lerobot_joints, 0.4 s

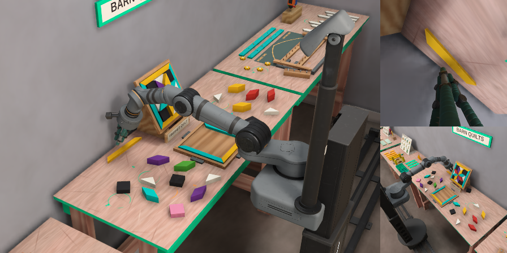R joints -17 17 71 40 -15 50 82, 855 43 47, 45 -2 -89, -89 5 -45, 16. Torso joints 763. Base. Camera -412 1478 1377, 44 -71 -55, -85 -53 0
{"j1.pos": -17.5, "j2.pos": 17.2, "j3.pos": 70.9, "j4.pos": 39.9, "j5.pos": -15.0, "j6.pos": 49.8, "j7.pos": 81.6, "grip.pos": 12, "t1.pos": 763.0, "forward.pos": 0.0, "left.pos": 0.0, "turn_left.pos": 0.0}

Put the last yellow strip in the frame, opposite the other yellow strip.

{"j1.pos": -17.6, "j2.pos": 17.4, "j3.pos": 72.7, "j4.pos": 39.3, "j5.pos": -15.0, "j6.pos": 48.3, "j7.pos": 82.7, "grip.pos": 12, "t1.pos": 763.0, "forward.pos": 0.0, "left.pos": -0.1, "turn_left.pos": 0.0}
